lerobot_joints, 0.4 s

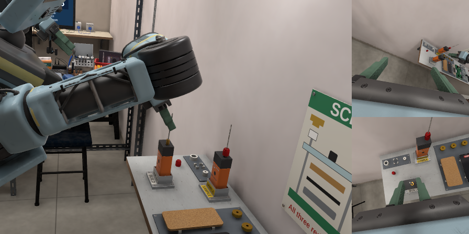R joints 150 28 -107 113 -98 82 99, 535 -115 196, 49 -13 -86, -25 -97 1, 30. L joints 35 73 50 136 104 -90 -137, 374 357 315, 66 -38 -65, -18 -92 35, 110. Torso joints 340. Base. Camera 37 -884 552, 52 78 -34, 85 -52 12
{"right_j1.pos": 150.0, "right_j2.pos": 27.5, "right_j3.pos": -106.6, "right_j4.pos": 113.1, "right_j5.pos": -98.4, "right_j6.pos": 82.3, "right_j7.pos": 99.1, "right_grip.pos": 27, "left_j1.pos": 34.6, "left_j2.pos": 72.9, "left_j3.pos": 49.8, "left_j4.pos": 136.4, "left_j5.pos": 104.1, "left_j6.pos": -90.4, "left_j7.pos": -137.4, "left_grip.pos": 100, "t1.pos": 340.0, "forward.pos": 0.0, "left.pos": 0.0, "turn_left.pos": 0.0}

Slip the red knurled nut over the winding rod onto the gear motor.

{"right_j1.pos": 152.2, "right_j2.pos": 27.5, "right_j3.pos": -105.2, "right_j4.pos": 113.5, "right_j5.pos": -95.7, "right_j6.pos": 83.8, "right_j7.pos": 98.9, "right_grip.pos": 27, "left_j1.pos": 34.6, "left_j2.pos": 72.7, "left_j3.pos": 49.9, "left_j4.pos": 136.5, "left_j5.pos": 104.1, "left_j6.pos": -90.6, "left_j7.pos": -137.4, "left_grip.pos": 100, "t1.pos": 340.8, "forward.pos": 0.0, "left.pos": 0.0, "turn_left.pos": 0.0}
